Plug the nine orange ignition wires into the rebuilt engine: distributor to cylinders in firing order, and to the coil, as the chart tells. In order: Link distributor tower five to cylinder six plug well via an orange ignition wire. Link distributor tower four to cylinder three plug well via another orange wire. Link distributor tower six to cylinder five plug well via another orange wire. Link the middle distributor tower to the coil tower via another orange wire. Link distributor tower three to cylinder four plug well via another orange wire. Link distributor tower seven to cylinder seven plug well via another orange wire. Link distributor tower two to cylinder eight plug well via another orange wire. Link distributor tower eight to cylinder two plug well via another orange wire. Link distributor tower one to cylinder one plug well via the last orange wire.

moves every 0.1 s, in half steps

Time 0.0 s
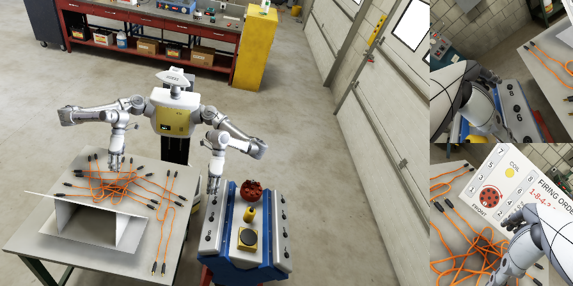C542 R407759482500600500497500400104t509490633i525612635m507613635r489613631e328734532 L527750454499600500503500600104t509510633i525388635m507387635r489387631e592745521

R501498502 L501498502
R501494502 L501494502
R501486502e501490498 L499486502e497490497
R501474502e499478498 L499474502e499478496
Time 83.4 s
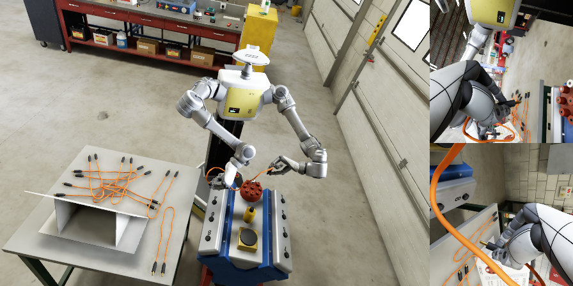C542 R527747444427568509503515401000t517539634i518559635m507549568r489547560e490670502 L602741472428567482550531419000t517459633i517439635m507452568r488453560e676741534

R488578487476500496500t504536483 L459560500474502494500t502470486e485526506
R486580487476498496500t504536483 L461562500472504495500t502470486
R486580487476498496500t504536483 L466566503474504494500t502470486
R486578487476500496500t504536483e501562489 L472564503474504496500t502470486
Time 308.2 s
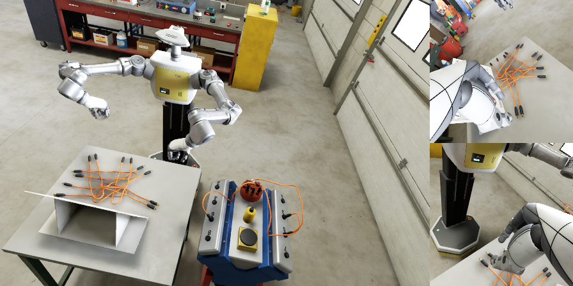C542 R375722523493599515593501536015t515529634i516573635m507547580r489544571e320692578 L484719458503600503599498488016t515472634i517427635m507453580r489457571e542691526

R477566475
R474576470
R474580470
R474582470
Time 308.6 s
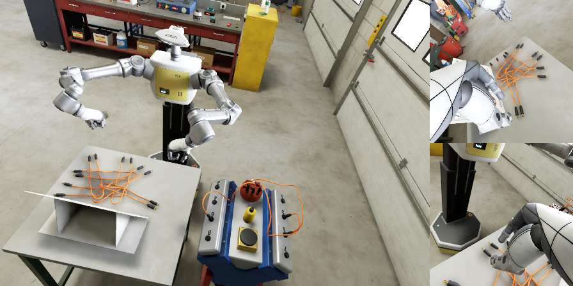C542 R369737516494599516593500536015t515529634i516573635m507547580r489544571e322700576 L484719458503600503599498488016t515472634i517427635m507453580r489457571e542691526

R474582470499498502500e520534474
R473582468
R473580468
R474580470
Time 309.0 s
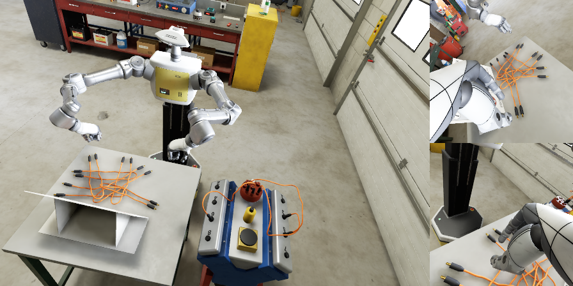C542 R364755509493598516593500537015t515529634i516573635m507547580r489544571e325708572 L484719458503600503599498488016t515472634i517427635m507453580r489457571e542691526

R474582472
R479586474
R482586478
R485586483499498502500e539538469
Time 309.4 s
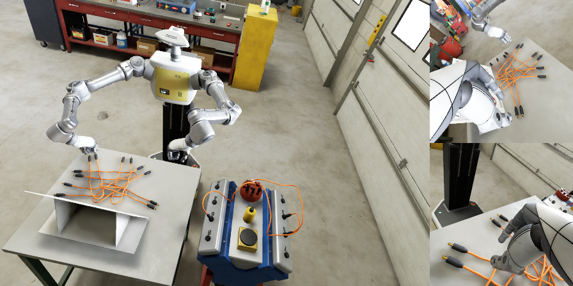C542 R359773503493598516593500537015t515529634i516573635m507547580r489544571e331717568 L484719458503600503599498488016t515472634i517427635m507453580r489457571e542691526

R488580487e539530469
R493560489
R495540495
R498518501498500501500
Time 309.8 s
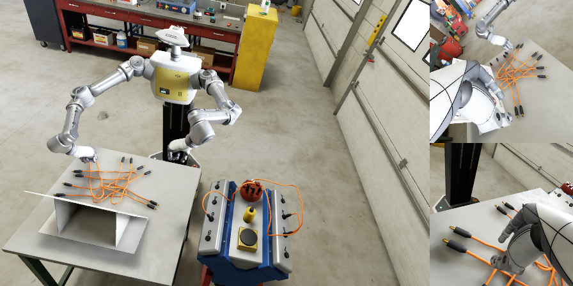C542 R356786500493598516593501538015t515529634i516573635m507547580r489544571e336722565 L484719458503600503599498488016t515472634i517427635m507453580r489457571e543691526

R501504502
hold
hold
hold
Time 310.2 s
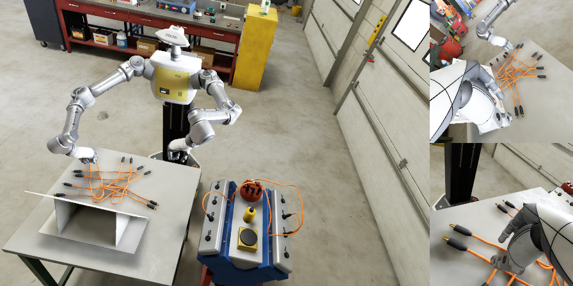C542 R356787500493598516593501538015t515529634i516573635m507547580r489544571e337722564 L484719458503600503599498488016t515472634i517427635m507453580r489457571e542691526

hold
R501496504
R503494503
R503494503
hold
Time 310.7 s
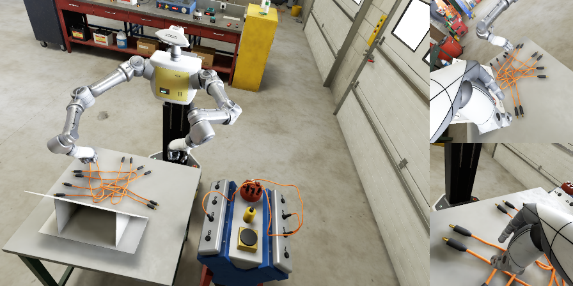C542 R357787500493598516593501538015t515529634i516573635m507547580r489544571e336722565 L484719458503600503599498488016t515472634i517427635m507453580r489457571e542691526

hold
R501498504
R498500509
R494504516
R487510528
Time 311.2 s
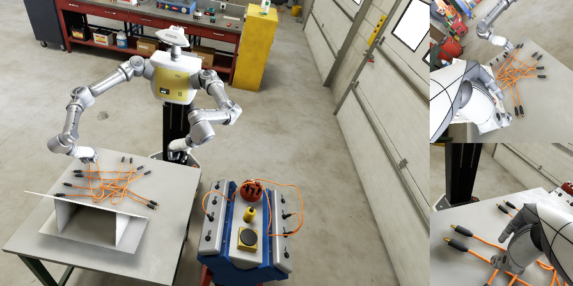C542 R356787501492598516593501538015t515529634i516573635m507547580r489544571e335723566 L484719458503600503599498488016t515472634i517427635m507453580r489457571e542691526

R480516540
R474522552
R471524555500498500500
R474528550
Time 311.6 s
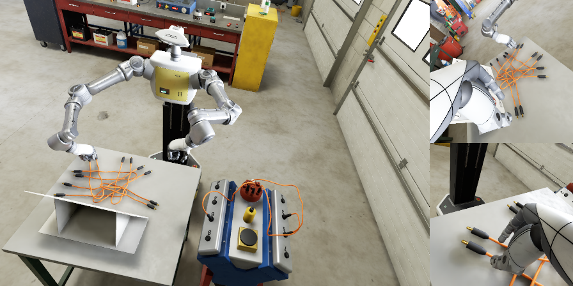C542 R350792511492599515592501538015t515529634i516573635m507547580r489544571e328725574 L484719458503600503599498488016t515472634i517427635m507453580r489457571e542691526

R480530542
R487530530
R492528519
R499522511
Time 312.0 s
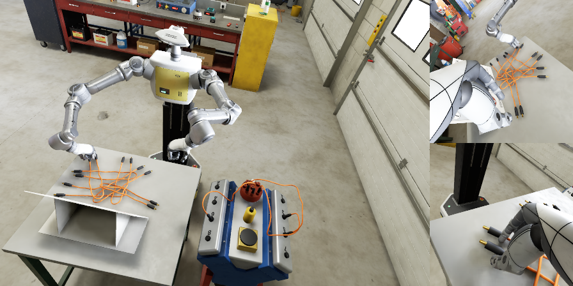C542 R347798517492598516592501538015t515529634i516573635m507547580r489544571e325728580 L484719458503600503599498488016t515472634i517427635m507453580r489457571e542691526

R500514506
R501506504
hold
hold
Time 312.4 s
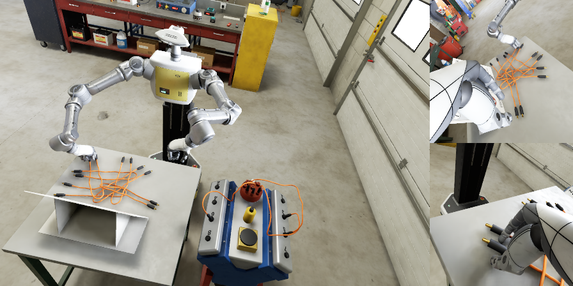C542 R347801517492598516592501538015t515529634i516573635m507547580r489544571e325729580 L484719458503600503599498488016t515472634i517427635m507453580r489457571e542691526

R501498502
hold
Rt500503500i500496500
Rt501505500i500495500
Ri500495500
Rt501504500i501494500
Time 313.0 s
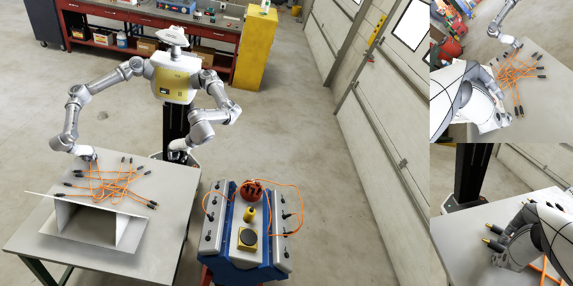C542 R347801517492598516592501539009t516533634i516569636m507547580r489544571e325729580 L484719458503600503599498488016t515472634i517427635m507453580r489457571e542691526

Rt501503500i501494500
Rt501503500i501494500
Rt500504500i500494500
Rt501505499i501493498
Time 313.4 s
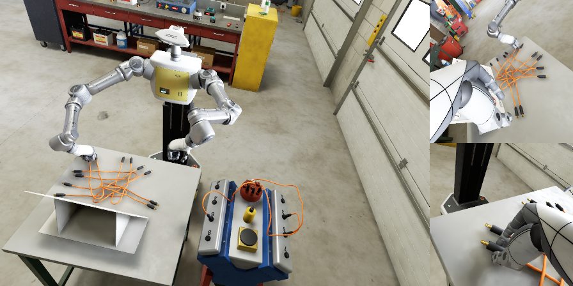C542 R347801517492598516592501539004t516535635i517564636m507547580r489544571e325729580 L484719458503600503599498488016t515472634i517427635m507453580r489457571e542691526

Rt502519493i504480491m500500498r500500497
Rt503531486i506469484m500500496
Rt504535483i506468482r500500497
Rt504534484i505468483m500500497r500500497
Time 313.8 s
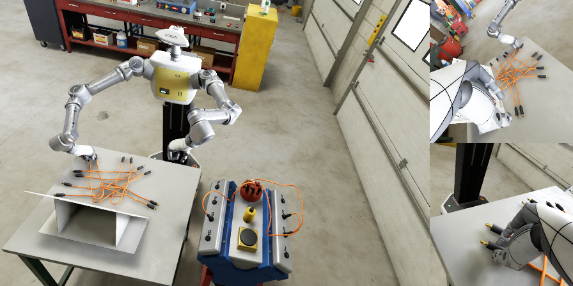C542 R347801517492598516592501538000t517539633i518560635m507547576r489544568e325729580 L484719458503600503599498488016t515472634i517427635m507453580r489457571e542691526

R503498503t504532485m500500497r500500497
R505498503t503531485m500500497r500500497
R505498503t503531485m500500497r500501497
R505496503t503531485m500500497r500501497
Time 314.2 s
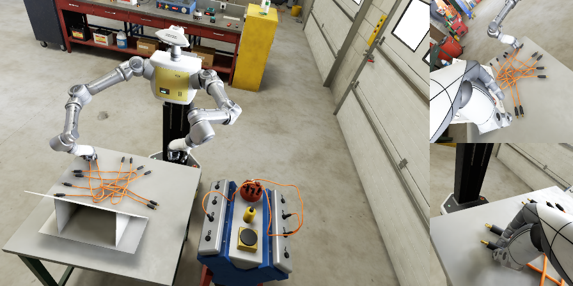C542 R347801517492598516592501539000t517539633i518560635m507548573r489544564e325729580 L484719458503600503599498488016t515472634i517427635m507453580r489457571e542691526

R505496503t503531485m500500497r500501497
R505498503t503531485m500500497r500501497
R505496503t503531485m500500497
R503490503t503531485m500501497r500501499
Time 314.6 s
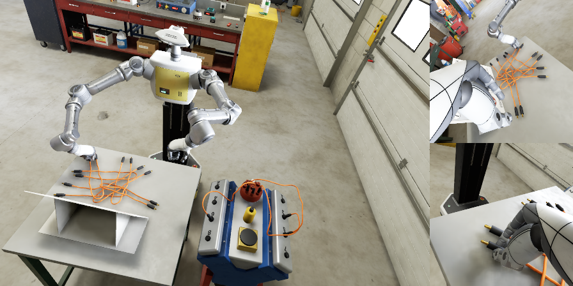C542 R348801518492598516592501539000t517539633i518560635m507548569r489545561e325729580 L484719458503600503599498488016t515472634i517427635m507453580r489457571e542691526

R502476501t503531485r500501499
R502462501t503531485e497478495
R502458501t503531485
R501466504t503531485
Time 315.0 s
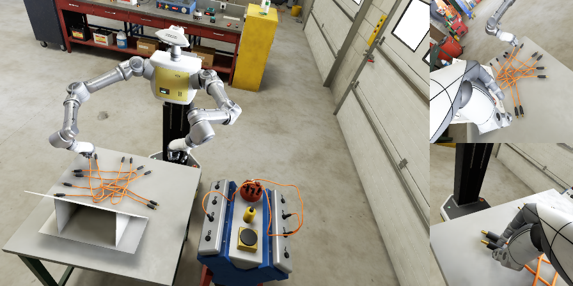C542 R348794517492598515592501539000t517539633i518560635m507549568r489546560e323725580 L484719458503600503599498488016t515472634i517427635m507453580r489457571e542691526

R501478502t503531485
Rt503531485
R502496501t503531485
Rt503531485
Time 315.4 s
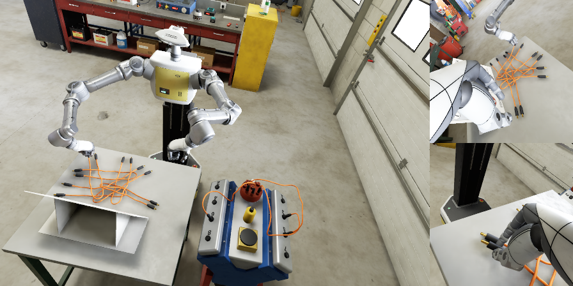C542 R348792517492598516592501539000t517539633i518560635m507549568r489546560e323724581 L484719458503600503599498488016t515472634i517427635m507453580r489457571e542691526

Rt503531485
Rt503531485
Rt503531485
Rt503531485
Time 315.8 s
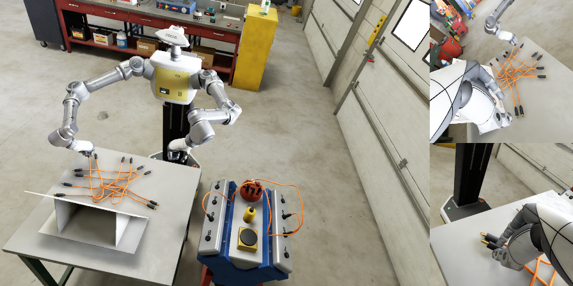C542 R348792517492598516592501539000t517539633i518560635m507549568r489546560e323724581 L484719458503600503599498488016t515472634i517427635m507453580r489457571e542691526

Rt503531485
Rt503531485
Rt503531485
Rt503531485
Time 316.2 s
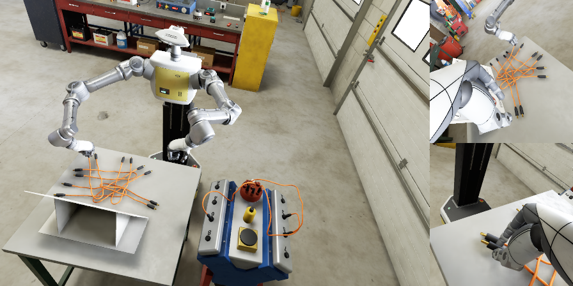C542 R348792517492598516592501539000t517539633i518560635m507549568r489546560e323724581 L484719458503600503599498488016t515472634i517427635m507453580r489457571e542691526

Rt503531485
Rt503531485
Rt503531485
Rt503531485
R501496502t502531485
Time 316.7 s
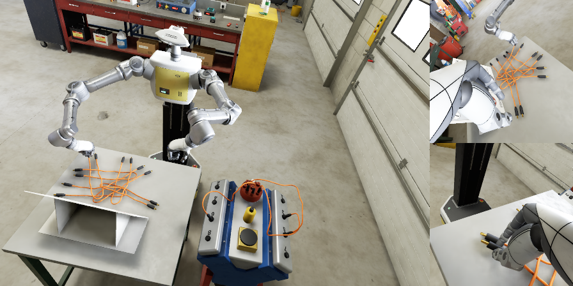C542 R348792517492598516592501539000t517539633i518560635m507549568r489546560e323724581 L484719458503600503599498488016t515472634i517427635m507453580r489457571e542691526

R499492502500498500500t502531485
R494486502t502531485
R488480501500496500500t502531485
R482474501500492500500t502531485
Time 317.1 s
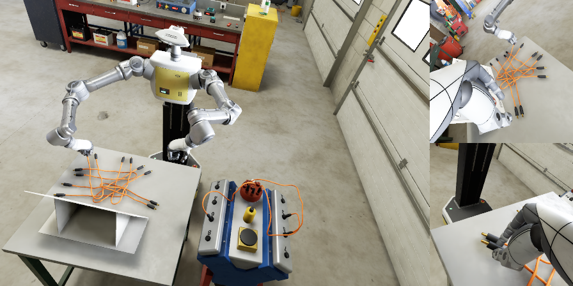C542 R346789517492598516591501541000t517539633i518560635m507549568r489546560e323723580 L484719458503600503599498488016t515472634i517427635m507453580r489457571e542691526

R477468500500490500500t502531485
R477464498500490500500t502531485
R475464498500490500500t502531485
R477466498500490500500t502531485
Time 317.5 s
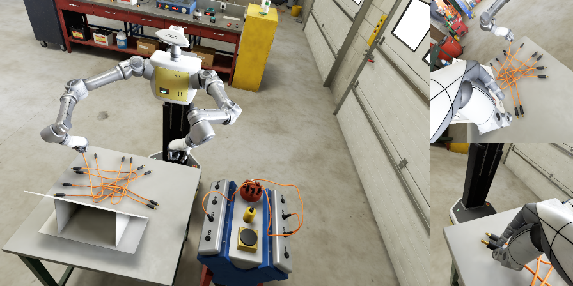C542 R340783516491599515588500548000t517539633i518560635m507549568r489546560e323720579 L484719458503600503599498488016t515472634i517427635m507453580r489457571e542691526

R479470499501492502500t502531485e508478481
R485478500501494502500t502531485e508476481
R490484501t502531485e507480486
R497492503500498500500t502531485e507490488
